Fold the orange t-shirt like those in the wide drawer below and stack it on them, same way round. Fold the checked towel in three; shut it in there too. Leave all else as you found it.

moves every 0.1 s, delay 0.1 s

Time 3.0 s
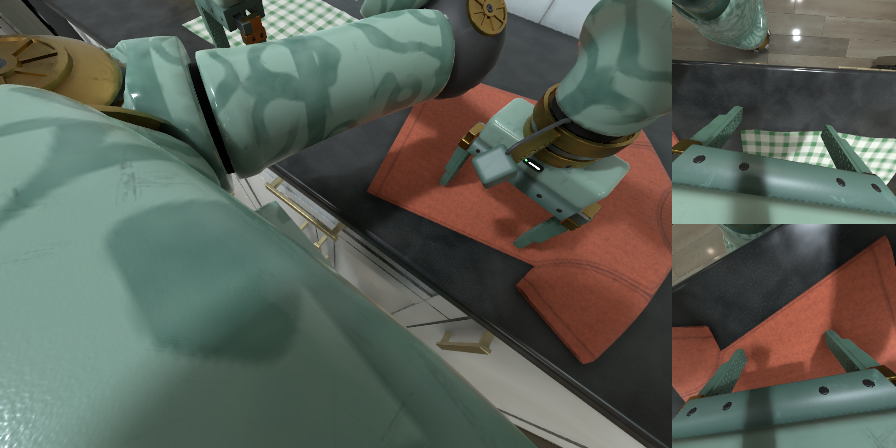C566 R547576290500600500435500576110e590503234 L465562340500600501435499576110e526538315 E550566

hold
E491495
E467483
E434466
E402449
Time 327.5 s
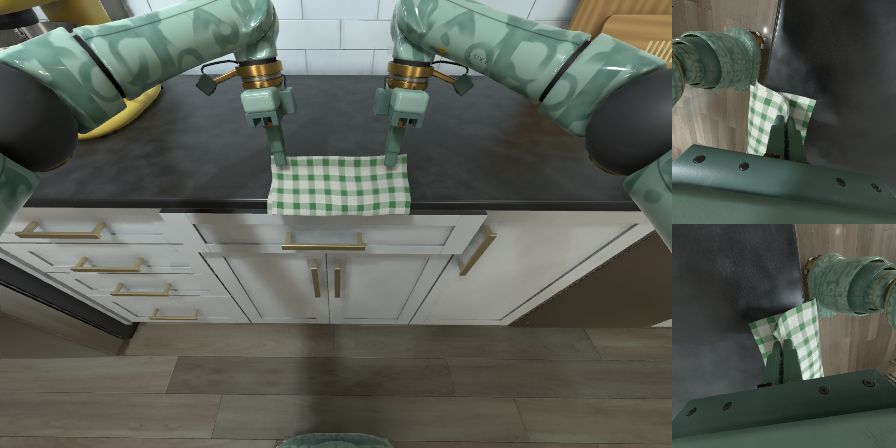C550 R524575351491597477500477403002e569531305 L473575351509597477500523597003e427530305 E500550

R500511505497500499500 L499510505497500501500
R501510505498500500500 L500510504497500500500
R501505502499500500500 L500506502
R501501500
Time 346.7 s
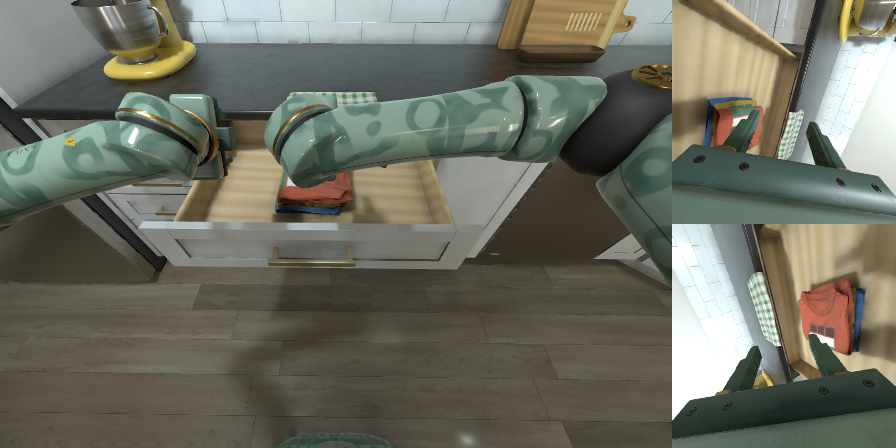C550 R494564356504550586500587450066e564530305 L447564356488550586500414550066e386549285 E500550

B520491500
B521491500
B521491500
B522490500
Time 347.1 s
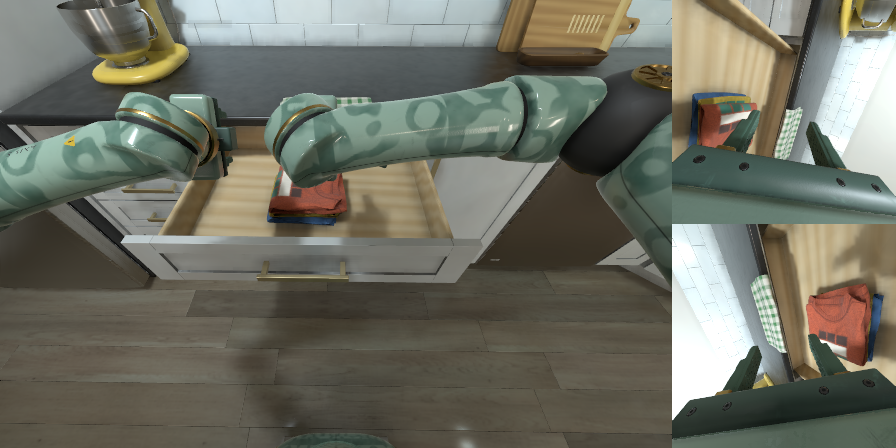C550 R494564356504550586500587450066e564530305 L447564356488550586500414550066e386549285 E500550

B523490500
B523490500
L500500500 B523490500
B523490500
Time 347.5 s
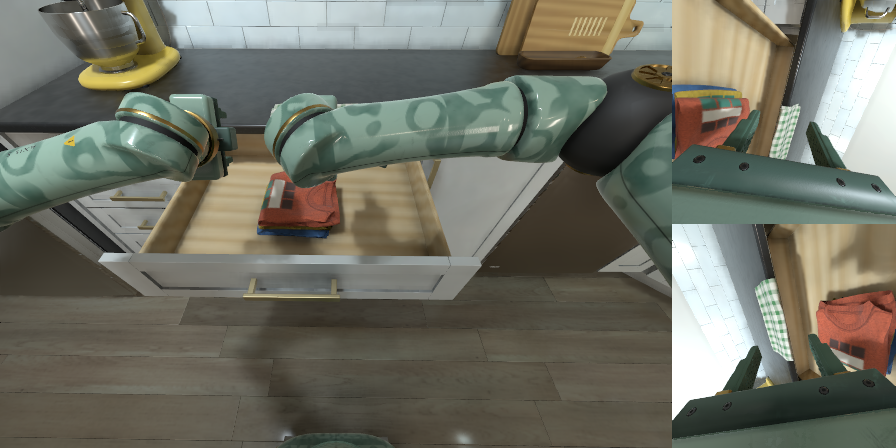C550 R494564356504550586500587450066e564530305 L447564356488550586500414550066e386549285 E500550

B523491500
B523491500
B523490500
B522490500
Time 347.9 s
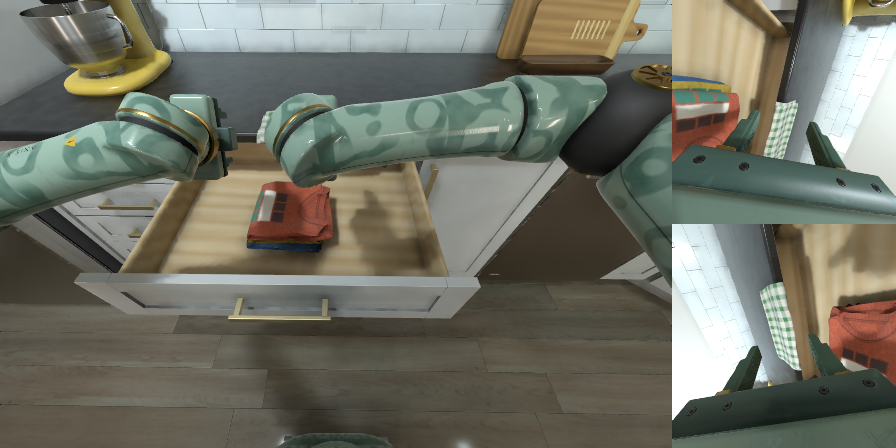C550 R494564356504550586500587450066e564530305 L447564356488550586500414550066e386549285 E500550

B522491500
B521491500
B520491500
B519492500
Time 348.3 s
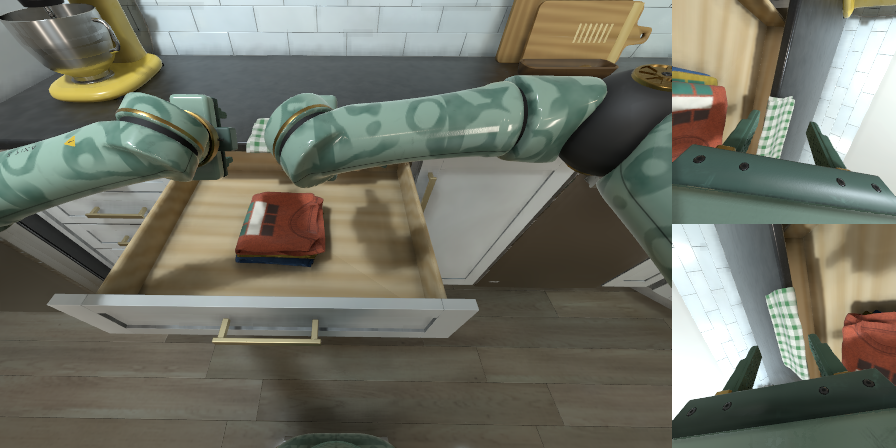C550 R494564356504550586500587450066e564530305 L447564356488550586500414550066e386549285 E500550

B518492500
B517493500
B516494500
B514494500
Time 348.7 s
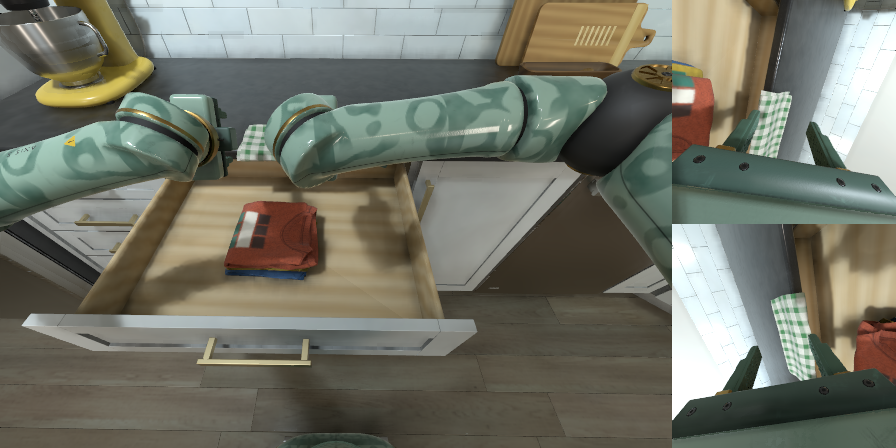C550 R494564356504550586500587450066e564530304 L447564356488550586500414550066e386549284 E500550

B512494500
B511495500
B510496500
B509496500
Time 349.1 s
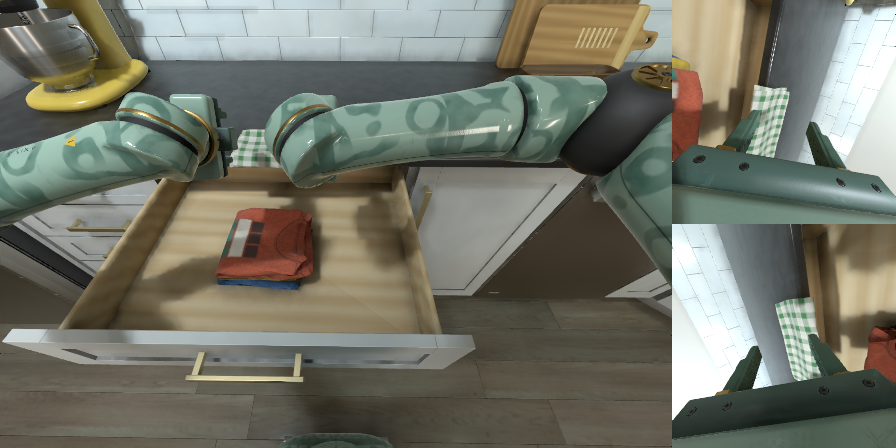C550 R494564356504550586500587450066e564530305 L447564356488550586500414550066e386549285 E500550

B507497500
B505498500
hold
B501499500
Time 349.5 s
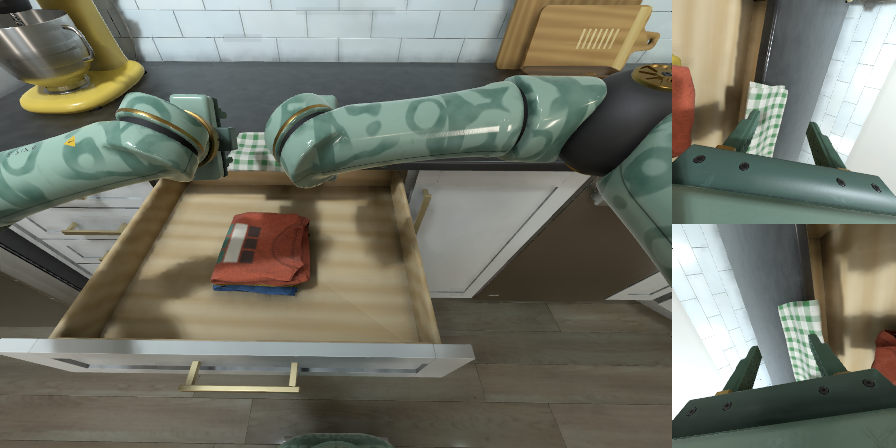C550 R494564356504550586500587450066e564530305 L447564356488550586500414550066e386549285 E500550

hold
hold
hold
hold
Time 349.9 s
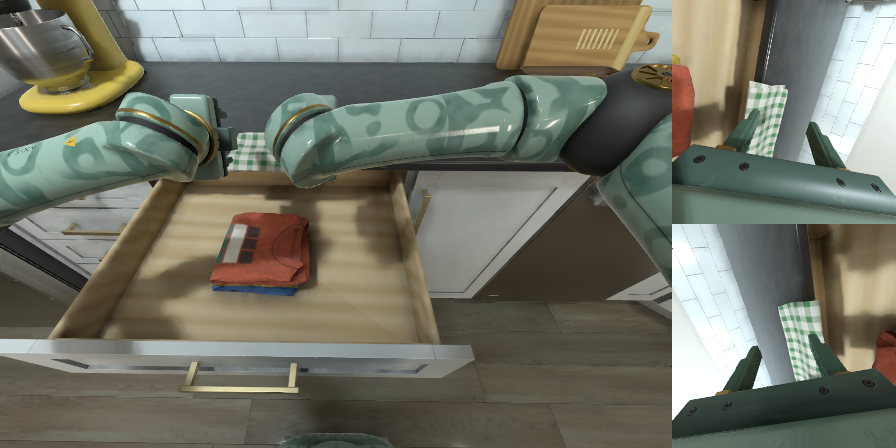C550 R494564356504550586500587450066e564530305 L447564356488550586500414550066e386549285 E500550

R501508499505500500500 L501508499505500500500
R502517499509500500500 L501517499509500500500
R501521499510500500500 L501520500511500500500
R501520499511500500500 L501520499511500500500
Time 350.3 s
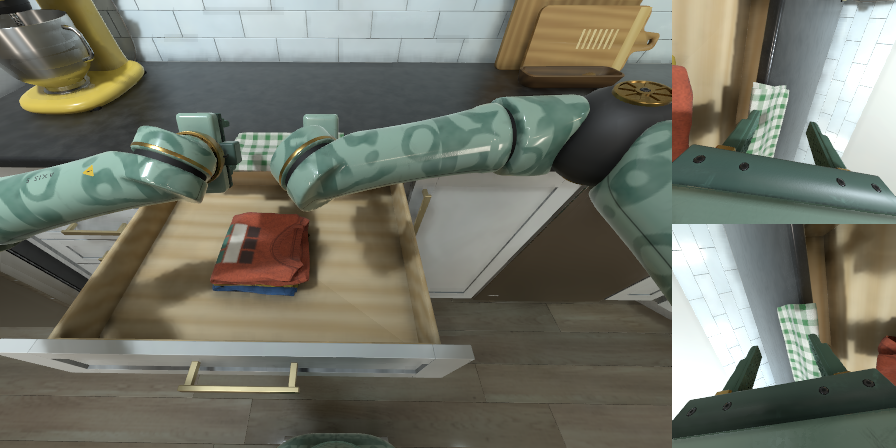C550 R495571356504539592500592461066e564535306 L447571356488538592500408538066e385555283 E500550

R502519498511500500500 L502520498511500500500
R502519498511500500500 L502520499511500500500
R501518500511500500500 L501518500511500500500
R500517501511500500500e492516499 L500517501511500500500
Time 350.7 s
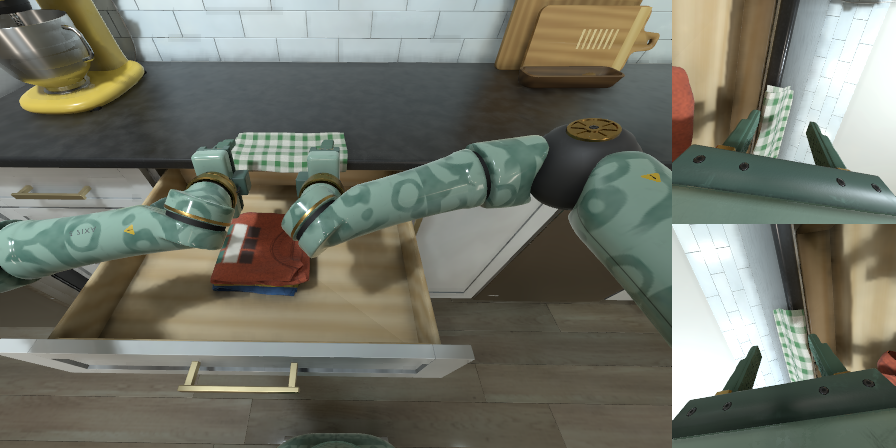C550 R495579356504524597500597476066e562544305 L448579356488524596500403524066e386563280 E500550

R500517501511500500500e491515499 L500517502511500500500
R500516502510500500500 L500515502511500500500
R500508507507500500500 L500508507507500500500
R500502512504500500500 L500502512503500500500e504497505
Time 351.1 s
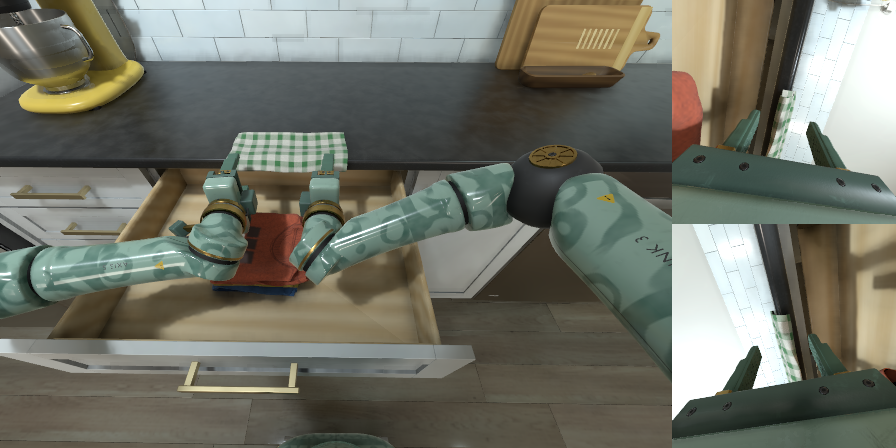C550 R495585358504510599500599490066e559550305 L448585358488510599500401510066e387568279 E500550

R500499515 L500499514502500500500
R500499515501500499500 L501499515
R500500514 L501500515501500500500
R501499513501500500500 L500499514
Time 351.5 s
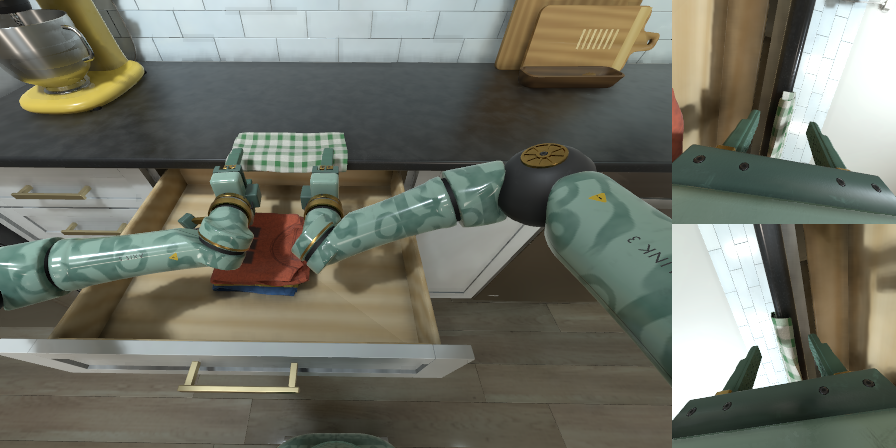C550 R495585365504508600500600492066e557548305 L448585366488508599500400508066e390567282 E500550

R500496508 L500496507501500500500
R500494502501499500500 L500493501
R500492499 L500492499501501500500
R501492499501500500500 L500492499
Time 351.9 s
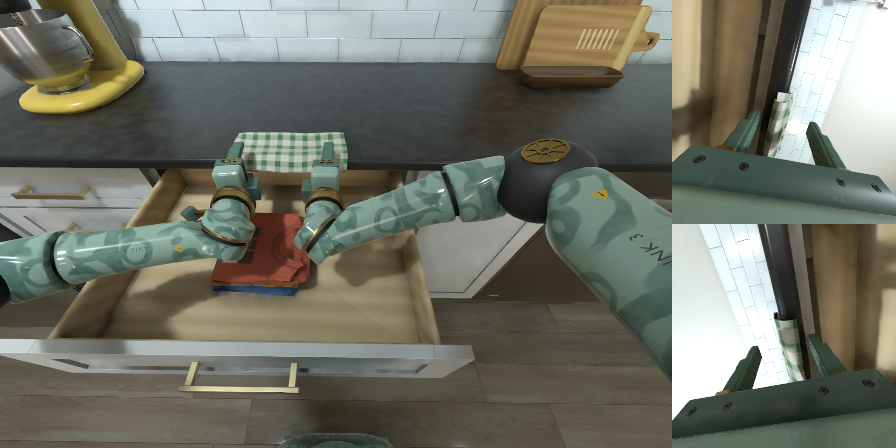C550 R495583367504506600500600494066e557547305 L448583367488506599500400506066e390566283 E500550

R500493499 L500493499501500500500
R500493499501500500500e499495500 L500493499
R500492499e499494501 L500492499501500500500
R500491498501500500500e500496501 L500491499502500500500
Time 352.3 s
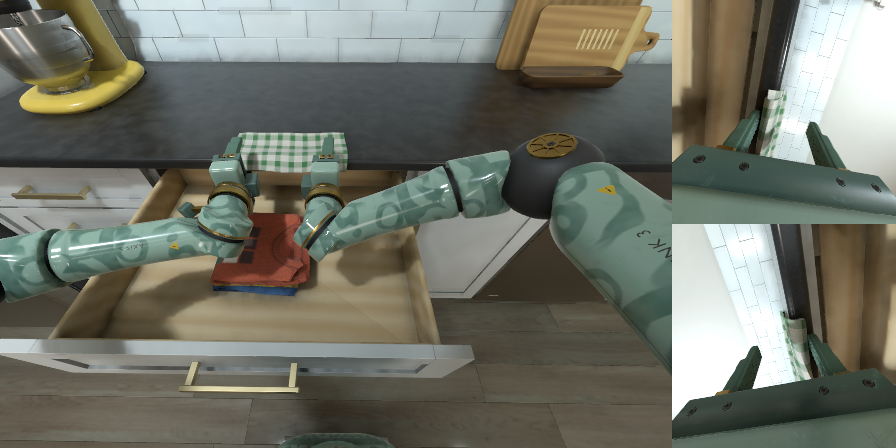C550 R495580367504505600500600495066e557545305 L448580367489505599500400505066e389565283 E500550

R500492499e501497500 L500492499
R500492499501500500500e501497500 L500492499
R500495498e500499500 L500494498501500500500
L500498499
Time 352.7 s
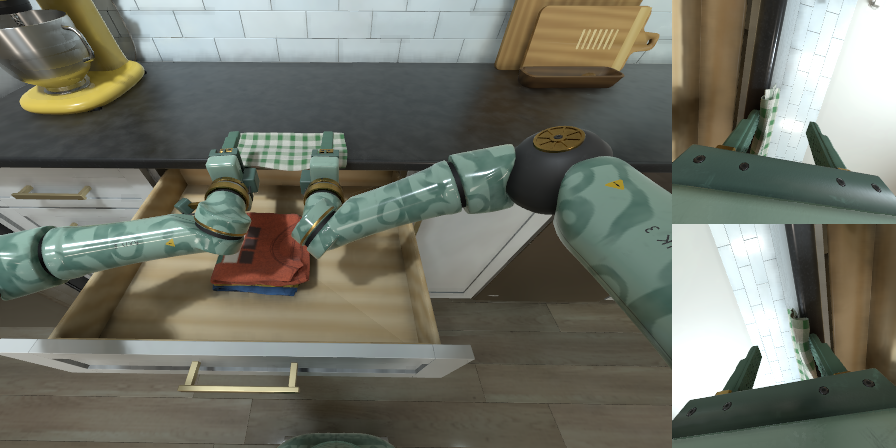C550 R495577366504504600500600496066e558544306 L448577366489503599500400503066e389564283 E500550

hold
hold
R500503500500500500478 L500503500499500500478
R500508501499500500460 L500508501498500500460
